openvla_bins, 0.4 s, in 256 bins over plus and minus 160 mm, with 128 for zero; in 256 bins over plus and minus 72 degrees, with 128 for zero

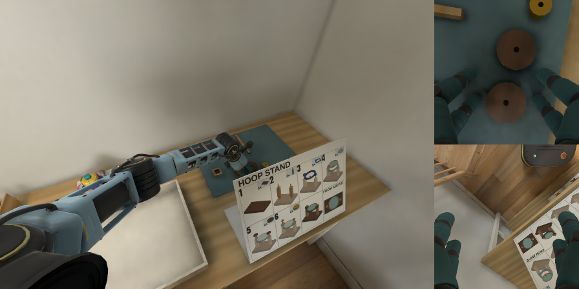R 426 191 247, 0 70 72, -94 -25 24, 112, tips 19 -66 131, 19 66 131, -19 66 131, -19 -66 131. L 109 103 806, 35 46 81, 55 60 -58, 65, tips 19 41 131, 19 -41 131, -19 -41 131, -19 41 131. Base. Head 20 46. Camera 681, 0 -70 -72

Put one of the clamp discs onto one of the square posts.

128 128 128 128 128 128 255 128 128 128 128 128 128 128 128 128 128 128 128 128 128 128 128 128 128 84 128 115 128 128 141 128 128 140 128 128 116 128 128 128 128 128 128
